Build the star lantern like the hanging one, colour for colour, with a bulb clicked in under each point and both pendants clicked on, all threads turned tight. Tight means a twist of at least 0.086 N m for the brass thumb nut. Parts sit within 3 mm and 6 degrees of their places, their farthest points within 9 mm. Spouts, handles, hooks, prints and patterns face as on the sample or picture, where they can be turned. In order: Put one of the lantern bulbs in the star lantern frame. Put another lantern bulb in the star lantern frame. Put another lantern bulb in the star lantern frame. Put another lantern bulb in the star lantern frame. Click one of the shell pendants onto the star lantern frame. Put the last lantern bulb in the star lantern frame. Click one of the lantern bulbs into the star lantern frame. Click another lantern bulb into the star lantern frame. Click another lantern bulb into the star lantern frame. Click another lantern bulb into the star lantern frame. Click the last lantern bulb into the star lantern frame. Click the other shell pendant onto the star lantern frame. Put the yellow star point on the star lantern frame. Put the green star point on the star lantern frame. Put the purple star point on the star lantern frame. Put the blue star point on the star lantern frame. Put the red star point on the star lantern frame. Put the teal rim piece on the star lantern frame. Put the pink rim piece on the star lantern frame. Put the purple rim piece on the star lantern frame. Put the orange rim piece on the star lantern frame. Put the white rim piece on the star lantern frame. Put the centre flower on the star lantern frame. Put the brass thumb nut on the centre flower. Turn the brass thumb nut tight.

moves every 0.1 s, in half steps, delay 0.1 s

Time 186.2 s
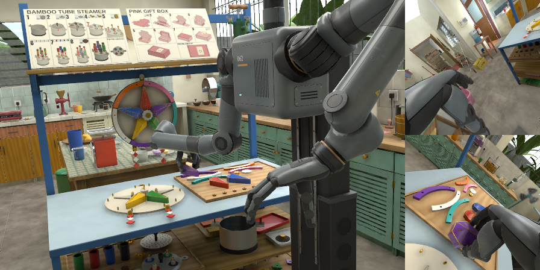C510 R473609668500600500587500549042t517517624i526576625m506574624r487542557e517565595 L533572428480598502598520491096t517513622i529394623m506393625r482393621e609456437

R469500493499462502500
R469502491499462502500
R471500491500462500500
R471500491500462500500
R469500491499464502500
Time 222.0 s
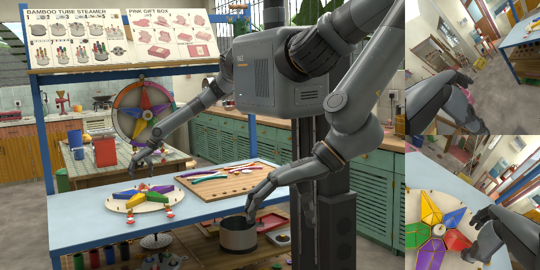C510 R420613667500600500401500487055t517511623i527582625m506582624r487540567e518519654 L533572428480598502598520491096t517513622i529394623m506393625r482393621e609456437

R498496499
hold
R500498500
hold
hold
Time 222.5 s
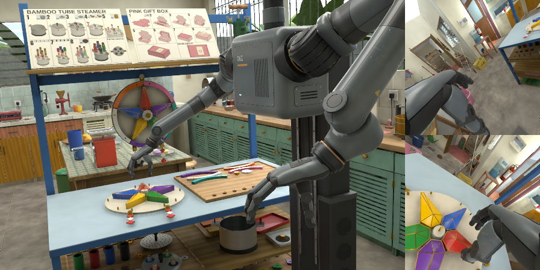C510 R420612667500600500401500487055t517511623i527582625m506582624r487540567e518518655 L533571428480598502598520491096t517513622i529394623m506393625r482393621e609456437

R509500505500502500500t500506500i499495500m500495500
R518498510500506500500t500512500i499489500m500489500
R535498515500514500500t500504500i500498500m500499500
R554500522500522500500t501509499i500496499m500496499r500500498
R572502530500528500500t500501500i500496500m500497500r500500501
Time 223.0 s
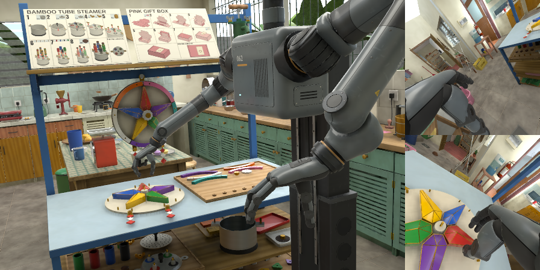C510 R425611669500600500400500494042t517518624i526576625m506577625r487540567e522516656 L532572428480598502598520491096t517513622i529394623m506393625r482393621e609456437

R582500533500532500500t500503500r500500501
R589500537500536500500t500502500m500496500r500500501
R590500540500538500500t500505500r500500499
R592500540500538500500t501512498i500495499m500495499r500500497
R590500540500536500500t500499500i500499500m500500501r500500499
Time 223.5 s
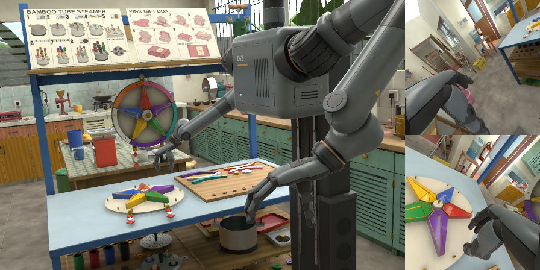C510 R448611679500600500403500526031t517523623i526571625m506571624r487540566e545520653 L533571428480598502598520491096t517513622i529394623m506393625r482393621e609456437

R590502540500536500500t500497501m500500501r500500501
R589502539500536500500i500502500
R585502536501534498500
R578506532501530498500
R563524527500524500500
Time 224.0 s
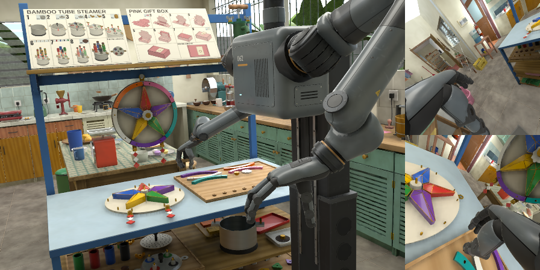C510 R472611690500600500417500556032t517522624i526570624m506571625r487540567e565525642 L533571428480598502598520491096t517513622i529394623m506393625r482393621e609456437

R546544520500520500500
R526556512
R509558505500504500500
R502546501
R500528500
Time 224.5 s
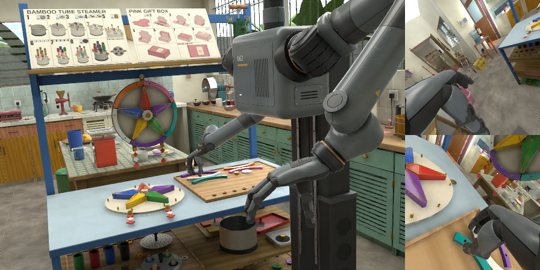C510 R481624693500600499425500566032t517522624i526571624m506571625r487540567e566533635 L533571428480598502598520491096t517513622i529394623m506393625r482393621e609456437

R500510500
R500502500
hold
hold
R498510499
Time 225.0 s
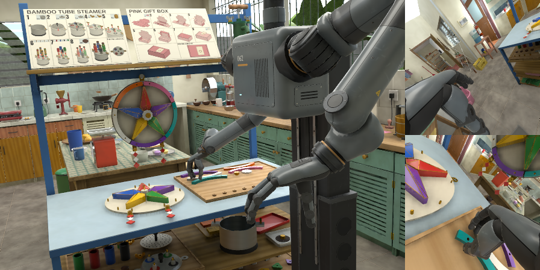C510 R481626693500600500425500566032t517522624i526571624m506571625r487540567e565536634 L533572427480598502598520491096t517513622i529394623m506393625r482393621e609456437

R499520498502500499500
R501522498
R501518498
R500512500
hold
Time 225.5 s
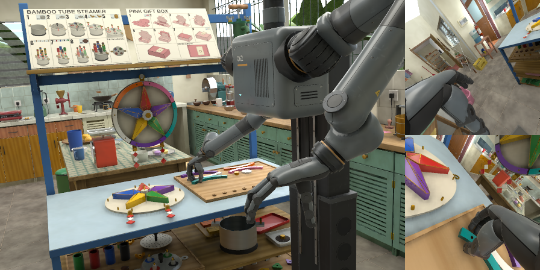C510 R481631693500600501425499566032t517522624i526571624m506570625r487540567e563539632 L533572428480598502598520491096t517513622i529394623m506393625r482393621e609456437

Rm500501500
hold
Rt500505500i500498501m500497500
Rt500507499i500496500m500495500
Ri500495500
Rt500505500i499494500m500495500
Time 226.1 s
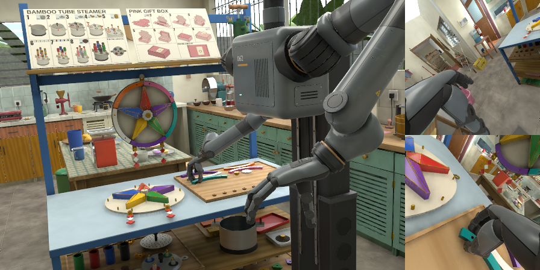C510 R481631693500600501425499566024t517527624i525568625m506567625r487540567e563539632 L533572427480598502598520491096t517513622i529394623m506393625r482393621e609456437

Ri500495500m500495500
Rt500503500i500495500m500495500
Rt500500499i499494500m500499500
Rt500504499i500498499m500498499
Rt501512497i500495498m500495498r500500498
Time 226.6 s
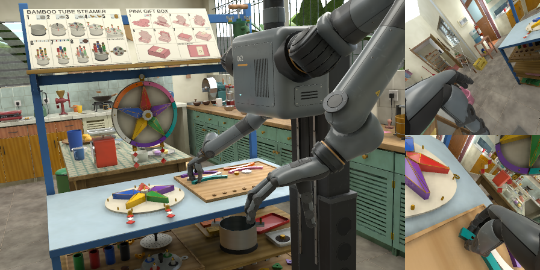C510 R481631693500600501425500566017t517529624i525562625m506562625r487540567e563539632 L533572427480598502598520491096t517513622i529394623m506393625r482393621e609456437

Rt502520494i499493497m500492496r500500497
R500500500t502521493i499491497m500491496
Rm500491496r500500497
Rt502519494i499490497r500500497
hold
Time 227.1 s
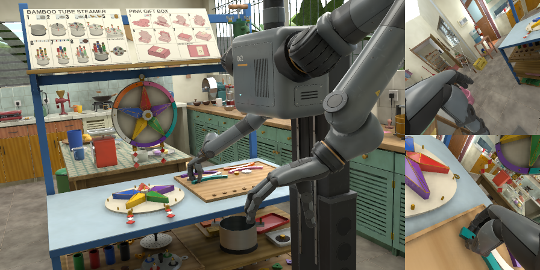C510 R481631693500600501425500566014t517532623i525562625m506562624r487540563e563539632 L533571428480598502598520491096t517513622i529394623m506393625r482393621e609456437

Rr500500497
hold
R500496500
R500486500r500501497
R500470500
R500446500
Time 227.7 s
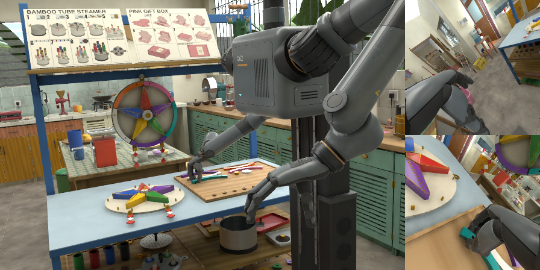C510 R481630693500600501425500566014t517532623i525562625m506562624r487541559e563538632 L533571428480598502598520491096t517513622i529394623m506393625r482393621e609456437

R499428498500504500500
R497428495500510500500r500501499
R495438490500518500500
R491464487500526500500
R486486483500534500500
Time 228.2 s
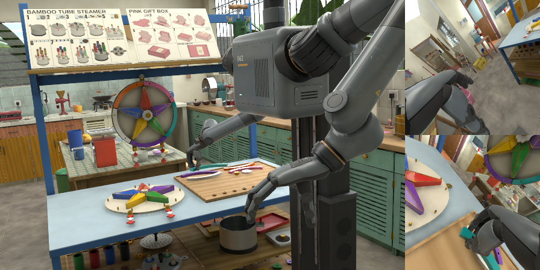C510 R480613692500600501430499571014t517531623i525562625m506562624r487542557e570533632 L533571428480598502598520491096t517513622i529394623m506393625r482393621e609456437

R487498481500538500500
R487500481500536500500
R486500483500536500500
R487500481500538500500e471534477
R489502482501536498500
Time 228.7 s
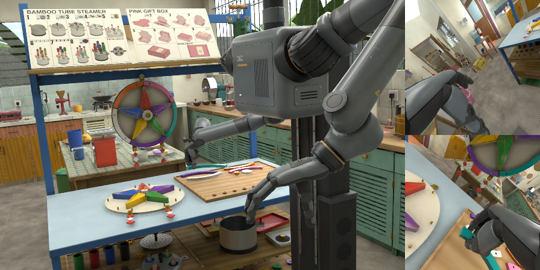C510 R477611688500600500458500591014t517532623i525562625m506562624r486542556e565545623 L533571428480598502598520491096t517513622i529394623m506393625r482393621e609456437

R489502482501536498500
R487500481500538500500
R487500481500536500500
R487500481500536500500e466518496
R486500483500536500500e468510509
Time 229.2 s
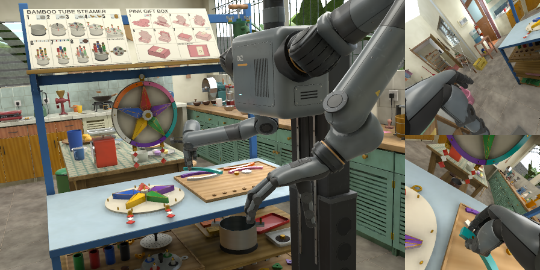C510 R474611682500600500491500600014t517532623i525562625m506562624r486542556e557553617 L533571428480598502598520491096t517513622i529394623m506393625r482393621e609456436

R488500484501536498500e465512504
R489500482499536498500e459518492
R487500481500536500500e456522487
R489500482500538500500e454520486
R489500482500538500500
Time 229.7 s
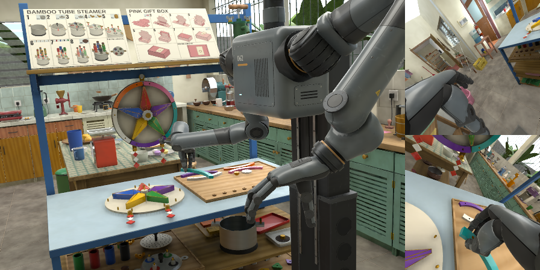C510 R470611678500600500526500597014t517532623i525562625m506562624r486542556e547557616 L533571428480598502598520491096t517513622i529394623m506393625r482393621e609456437

R487500481500536500500
R487500481500536500500
R488500484501536498500
R489500482499536498500
R487500481500536500500
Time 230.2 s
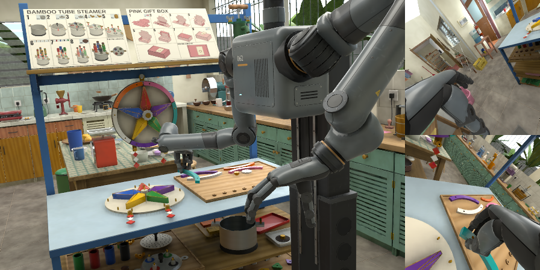C510 R467611673500600500558500582014t517532623i525562625m506562624r486542556e534562611 L533571428480598502598520491096t517513622i529394623m506393625r482393621e609456437

R487500481500538500500
R489500482500538500500
R488500484500536500500
R488502484500536500500
R488514484500532500500
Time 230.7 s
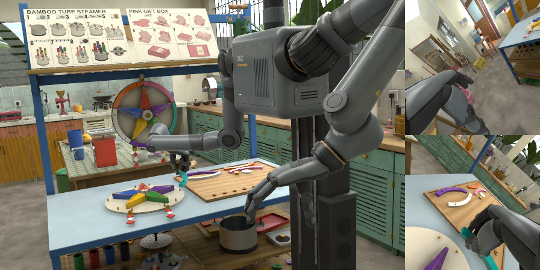C510 R464611668499600500583500556014t517532623i525562625m506562624r486542556e520563607 L533571428480598502598520491096t517513622i529394623m506393625r482393621e609456437

R491530487500528500500
R494546492500518500500
R497554495500510500500
R499546498
R500528500
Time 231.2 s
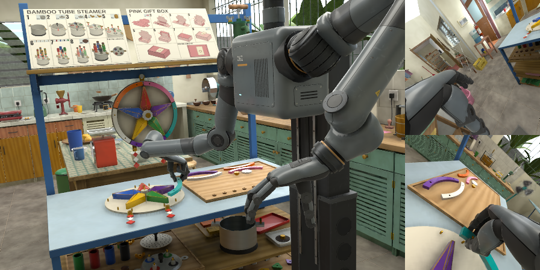C510 R462621665500600500593500537014t517532623i525562625m506562624r486542556e511562604 L532572428480598502598520491096t517513622i529394623m506393625r482393621e609456437

R500512500
hold
hold
hold
R501502502497498497500
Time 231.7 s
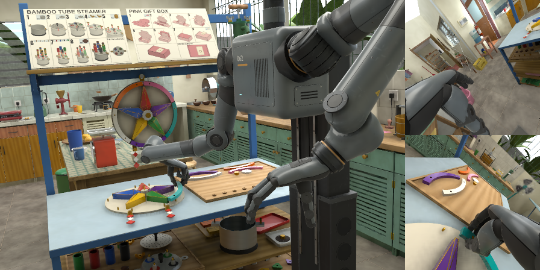C510 R462625665499600500593500537014t517532623i525562625m506562624r486542556e511562604 L533572428480598502598520491096t517513622i529394623m506393625r482393621e609456437

R501506502493496496500
R501512502491496495500
R501514502493496496500
R499516502
R500518500498500499500
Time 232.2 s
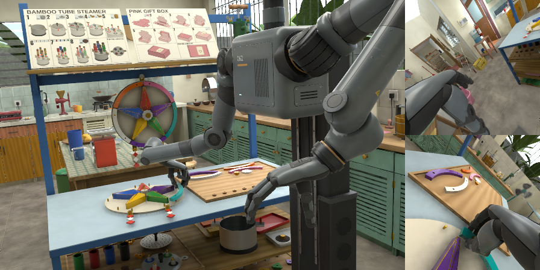C510 R462627665503600495592499540014t517532623i525562625m506562624r486542556e509561606 L533571428480598502598520491096t517513622i529394623m506393625r482393621e609456437

R500518500
R500518500
R500514500t504519494r500501500
hold
hold
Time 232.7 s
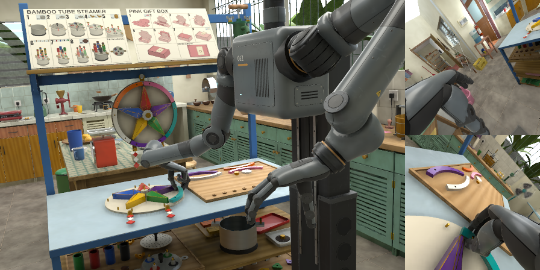C510 R462630665503600494592499540014t517531623i525562625m506561624r486543556e507561607 L533572427480598502598520491096t517513622i529394623m506393625r482393621e609456436

hold
Rt502514496i499492498m500494498
Rt501505499i500497499m500498499
Rt500499500i500501500m500501500
R500504500t500499500m500501500
Rt500498500i500502500m500502500
Rt500498500i500502500m500502500
Rt500495500i500505500m500504500
Rt500495500i500504500
Rt500494500
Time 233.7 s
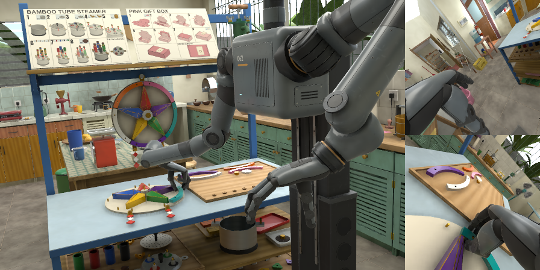C510 R462630665503600494592499540021t517529623i525567625m506566624r486543556e507561606 L533572427480598502598520491096t517513622i529394623m506393625r482393621e609456437

hold
Rt501495501
hold
R501498498
R501488498
R499476496500498500500t499500500r500499501
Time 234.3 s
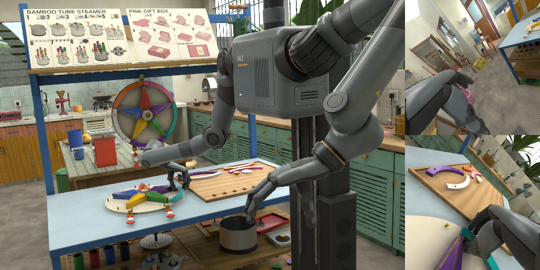C510 R462630665503600494592500540028t518523624i525568625m506567624r486543556e508561606 L533572428480598502598520491096t517513622i529394623m506393625r482393621e609456437

R504460480502494501500t499502500m500501500r500499505
R510454461504490501500
R513468437503482503500t500502500r500499505
R516486419503476503500r500499505
R517498415505476504500
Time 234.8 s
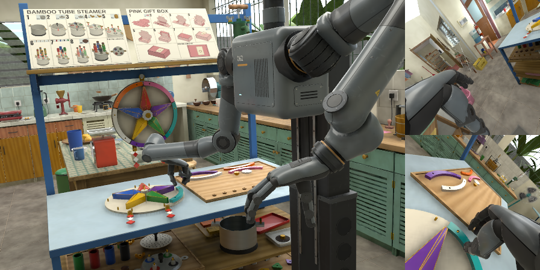C510 R464621655502600497587500549027t517525624i525568625m506568624r487542562e516564600 L533571428480598502598520491096t517513622i529394623m506393625r482393621e609456437

R514506425503478503500r500499504
R510518447501484502500e543502475
R508528467502490501500e530500497
R505528485e518498510
R501524496500498500500e507498512
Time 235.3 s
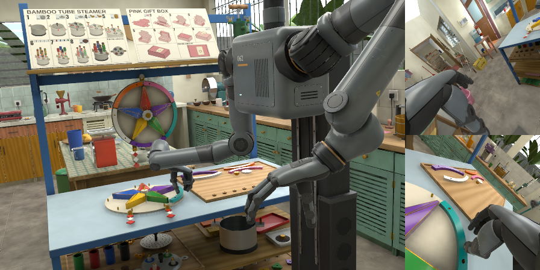C510 R467625639500600500578500562027t517525624i525568625m506568624r487540567e530566591 L533572427480598502598520491096t517513622i529394623m506393625r482393621e609456437

R500518500e502500509
R500514500
R501504498
R502492501
R499476502
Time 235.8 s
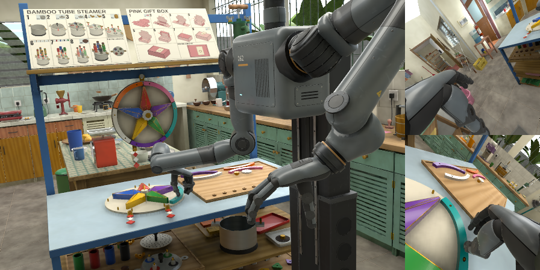C510 R467627639499600500578501563026t517526624i525568625m506568624r487540567e531566593 L533572427480598502598520491096t517513622i529394623m506393625r482393621e609456437

R499462502
R500468500
R502478499
hold
R500498500
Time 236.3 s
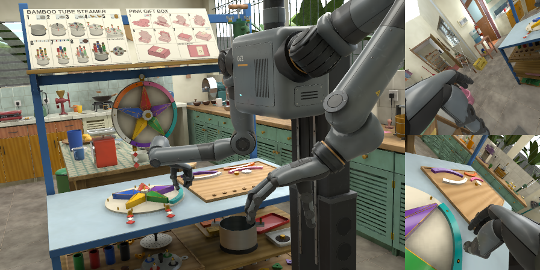C510 R467620639499600500578500562026t517525624i525568625m506568624r487540567e531566593 L533572427480598502598520491096t517513622i529394623m506393625r482393621e609456437

hold
hold
R501488502t500497500i500502500m500503500
R505474506500498500500
R518464522500494500500i500502500
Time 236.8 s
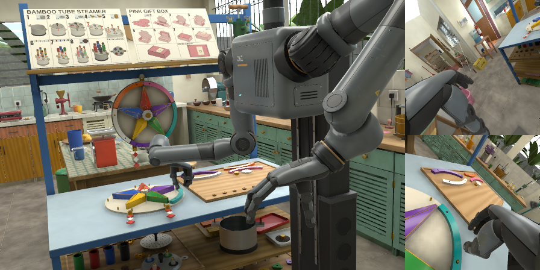C510 R467618640499600500578500563028t517524624i526569625m506569624r487540567e531566593 L532571428480598502598520491096t517513622i529394623m506393625r482393621e609456437

R536464540500490500500
R553476560500484500500e557488532
R566490574500480500500e571482536
R570498579500478500500e572476532
R572500582500478500500e571474529
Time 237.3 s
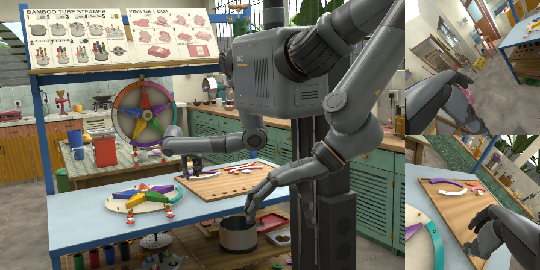C510 R480612654500600500569500573032t517523624i526570625m506571624r487540567e543563599 L533571428480598502598520491096t517513622i529394623m506393625r482393621e609456437

R570500579500478500500e568468531
R570498579500480500500e576454548
R572498580500480500500e584434569
R572500580500478500500e581422572
R572500580499478502500e566430551
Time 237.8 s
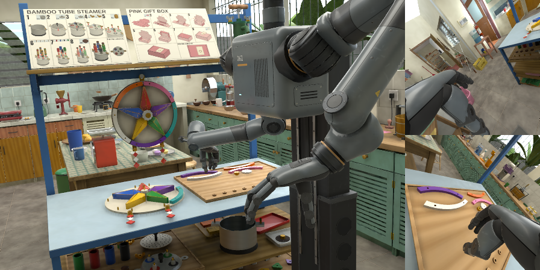C510 R499612676500600500553500585032t517523624i526570625m506571624r487540567e563552611 L532572427480598502598520491096t517513622i529394623m506393625r482393621e609456436

R570498579499478502500e551444526
R570498579500478500500e541454516
R570498579500480500500e535456515
R570498579502480501500e525468507
R570498579502478501500e519472508
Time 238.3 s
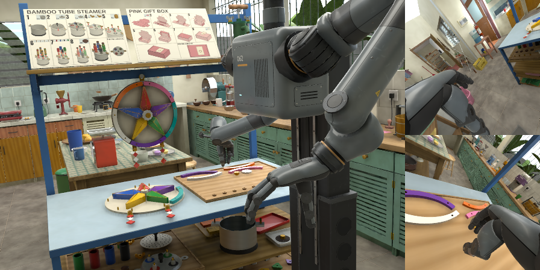C510 R518612698500600499534501594032t517523624i526571625m506571624r487540567e577536620 L533572427480598502598520491096t517513622i529394623m506393625r482393621e609456437

R572500580500478500500e511482505
R572498582500478500500e503492505
R570500579502480501500e494504505
R569500577502480501500e485512508
R569502577500478500500e476514516
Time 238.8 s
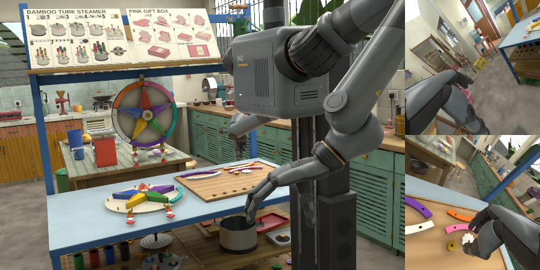C510 R538612720500600499514501599032t517523624i526571625m506571624r487540567e579532622 L533572428480598502598520491096t517513622i529394623m506393625r482393621e609456436

R567506576500480500500e472504531
R554524562500484500500e469496541
R542540548502486501500
R525554528
R511558514
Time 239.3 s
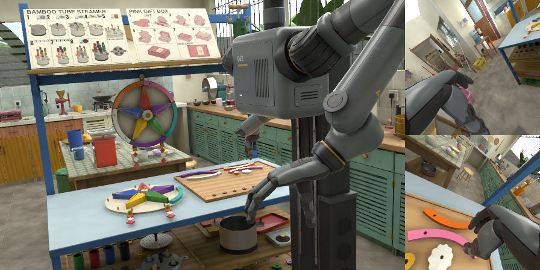C510 R553618737499600499498501600032t517523624i526571625m506571624r487540567e571533631 L533571428480598502598520491096t517513622i529394623m506393625r482393621e609456437

R501548502
R500528500
R501514498
hold
hold
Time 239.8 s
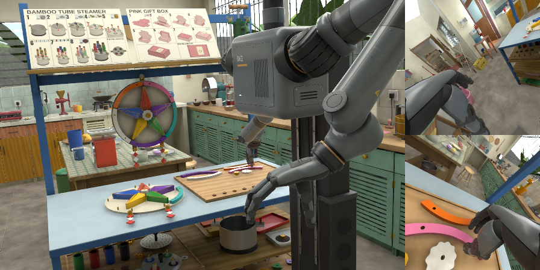C510 R554627738500600500498500600032t517523624i526571625m506571624r487540567e563536635 L533571428480598502598520491096t517513622i529394623m506393625r482393621e609456437

hold
R500510500500498500500
R501518498
R498522499
R498520499501500498500
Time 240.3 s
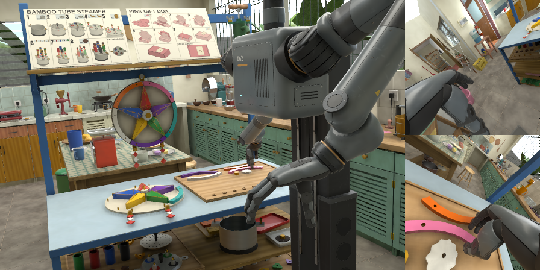C510 R554629737499600500497500600032t517523624i526571625m506571624r487540567e561537636 L533571428480598502598520491096t517513622i529394623m506393625r482393621e609456437

hold
hold
hold
R502500501
hold
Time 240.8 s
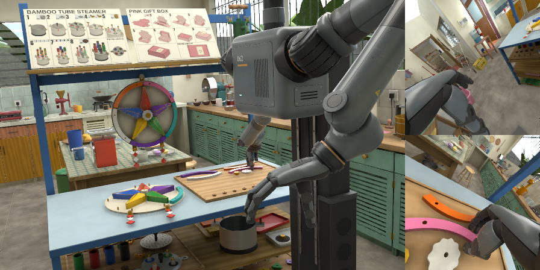C510 R554631737500600500497500600032t517523624i526570625m506571624r487540567e559538636 L533572428480598502598520491096t517513622i529394623m506393625r482393621e609456437

hold
Rt500504500i500497500m500498500
Rt500506500i499495500m500495500
Ri499495500
Rt500505500i499494500m500495500
Rt500504500i499494500m500495500
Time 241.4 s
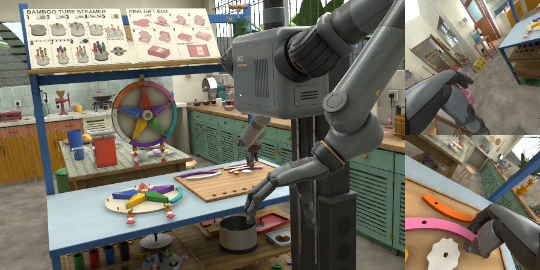C510 R554631738500600500497500600023t517527624i525566625m506567624r487540567e558538636 L533571428480598502598520491096t517513622i529394623m506393625r482393621e609456437

Rt500504500i499494500
Rt500499500i500499500m500495500
Rt500502499i500497499m500499500
Rt501510497i500495498m500497498r500500499
Rt502518495i499491497m500495497r500500497
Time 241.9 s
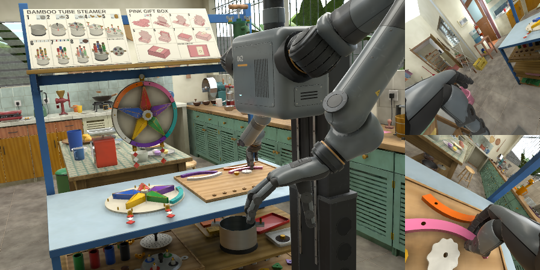C510 R554631738500600500497500600018t517528624i525562625m506562625r487540567e559538636 L533572428480598502598520491096t517513622i529394623m506393625r482393621e609456437

Rt502522493i499489496m500492496
Rt502520494r500500497
Rr500500497
Rr500500497
Rr500500497
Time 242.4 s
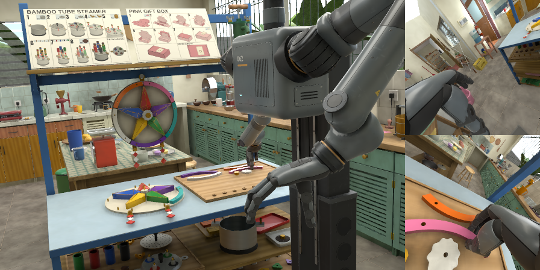C510 R554631738500600500497500600015t516531623i525561625m506562624r487540563e558538636 L533571428480598502598520491096t517513622i529394623m506393625r482393621e609456437

R500498500
R500496500r500501497
R500486500
R498472499
R499448498r500501498
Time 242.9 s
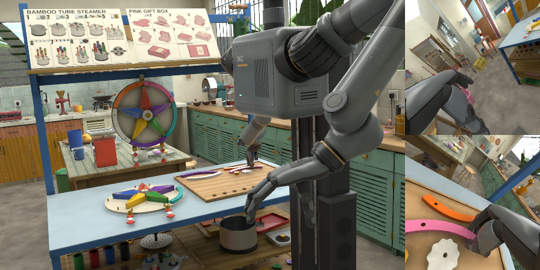C510 R554630738500600500497500600015t516531623i525561625m506562624r487541558e560537636 L533571428480598502598520491096t517513622i529394623m506393625r482393621e609456437

R495428496
R481428488499502502500
R461438478498506501500
R435462466498512499500
R415484458500516500500
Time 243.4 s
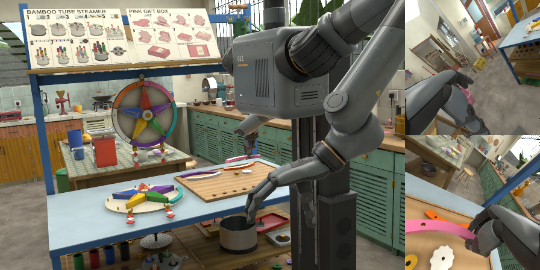C510 R549614735500600500499500600015t516531623i525561625m506562624r487542557e573533630 L533572428480598502598520491096t517513622i529394623m506393625r482393621e609456437

R404498452500516500500
R404502452500516500500
R405502453500516500500
R406502451500516500500
R406502451500516500500
